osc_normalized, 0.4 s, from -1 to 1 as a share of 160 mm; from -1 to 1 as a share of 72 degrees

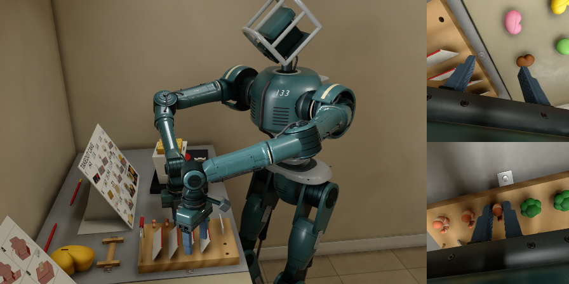R 479 -78 44, -1 0 -100, -82 58 1, 18. L 600 166 151, 0 -1 -100, 95 32 0, 68. Base. Camera 1170 904 836, -61 -70 -38, -75 66 -2

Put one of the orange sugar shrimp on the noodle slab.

[0.000, 0.000, 0.000, 0.000, 0.000, 0.000, 0.79, 0.000, 0.000, 0.000, 0.000, 0.000, 0.000, -0.24, 0.000, 0.000, 0.000]
